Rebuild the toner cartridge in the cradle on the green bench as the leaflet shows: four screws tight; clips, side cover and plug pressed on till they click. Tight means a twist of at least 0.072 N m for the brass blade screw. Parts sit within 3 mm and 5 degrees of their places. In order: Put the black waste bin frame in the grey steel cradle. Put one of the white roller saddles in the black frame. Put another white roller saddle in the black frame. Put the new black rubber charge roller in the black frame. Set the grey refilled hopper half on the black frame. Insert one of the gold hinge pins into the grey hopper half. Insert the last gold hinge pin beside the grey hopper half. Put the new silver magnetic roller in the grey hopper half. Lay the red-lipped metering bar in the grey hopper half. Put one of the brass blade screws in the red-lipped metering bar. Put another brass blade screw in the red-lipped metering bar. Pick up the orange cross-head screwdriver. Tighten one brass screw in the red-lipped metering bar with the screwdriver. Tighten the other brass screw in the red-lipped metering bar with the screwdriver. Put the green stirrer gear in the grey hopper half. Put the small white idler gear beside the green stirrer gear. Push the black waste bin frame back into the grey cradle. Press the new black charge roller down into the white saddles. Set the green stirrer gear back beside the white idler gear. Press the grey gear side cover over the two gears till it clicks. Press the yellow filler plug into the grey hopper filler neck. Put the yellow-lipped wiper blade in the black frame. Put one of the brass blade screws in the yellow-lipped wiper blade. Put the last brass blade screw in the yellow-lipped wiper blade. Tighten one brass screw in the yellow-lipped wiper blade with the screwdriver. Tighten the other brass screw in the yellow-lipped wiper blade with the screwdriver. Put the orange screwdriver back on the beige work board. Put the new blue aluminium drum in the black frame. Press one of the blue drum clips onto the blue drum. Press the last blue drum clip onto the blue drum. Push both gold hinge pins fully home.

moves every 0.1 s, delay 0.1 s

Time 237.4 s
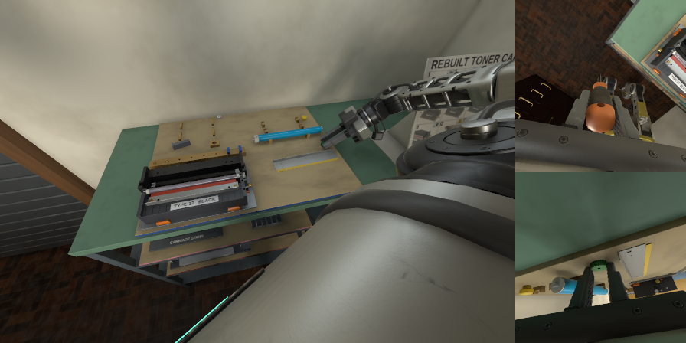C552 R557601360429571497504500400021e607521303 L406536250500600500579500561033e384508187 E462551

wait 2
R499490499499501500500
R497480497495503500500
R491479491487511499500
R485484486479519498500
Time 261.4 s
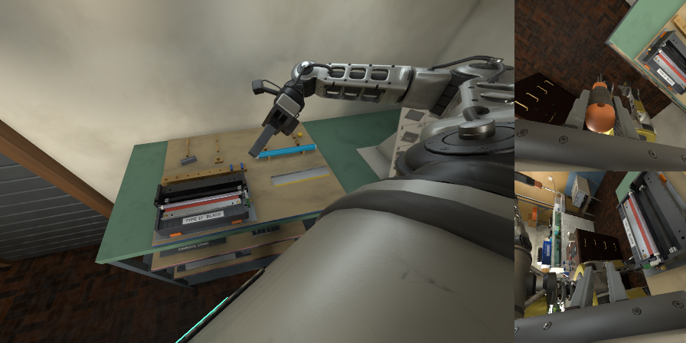C552 R497571316443546432486577563020e592538321 L406537250500600500579500561033e384508186 E462551

hold
hold
B500500506
B500500517
B500500531
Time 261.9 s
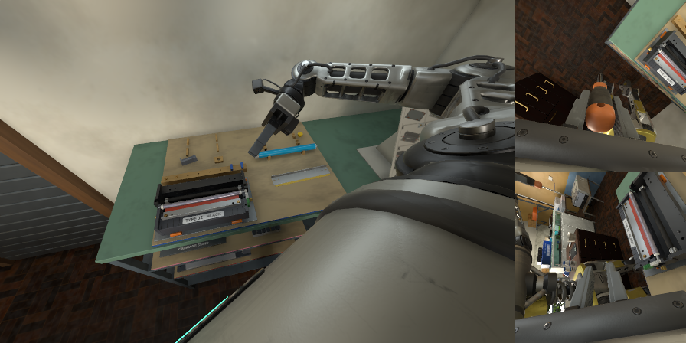C552 R497570317443546432486577563020e591537321 L406536250500600499579500561033e385508185 E462551

B500500544
B500500556
R499500500 L500500499 B500500564
B500500570
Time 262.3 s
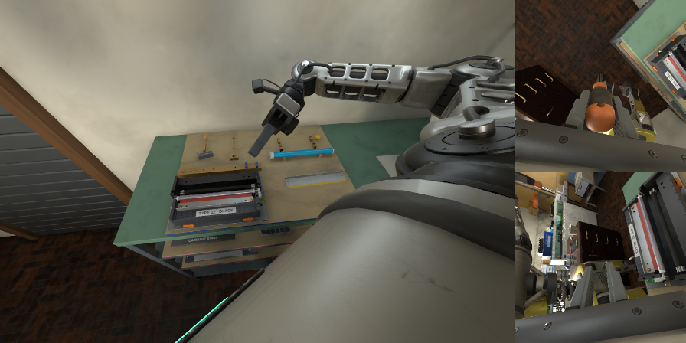C552 R497570317443546432486577563020e589538323 L406536250500600500579500561033e385508183 E462551

B500500574
L500499499 B500500576
B500500575
B500500571
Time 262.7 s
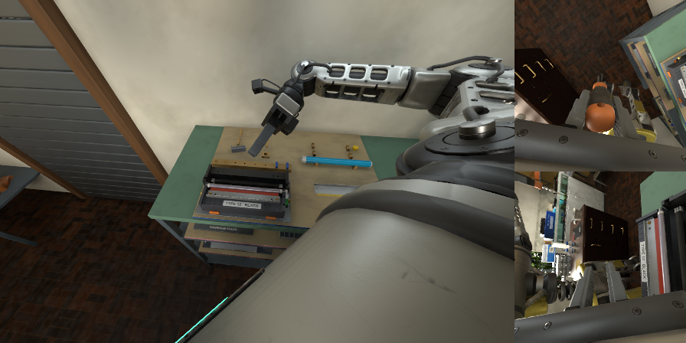C552 R497570317443546432486577563020e589538323 L406536249500600500579500561033e385508183 E462551

B500500564
L500500501 B500500555
B500500544
B500500532
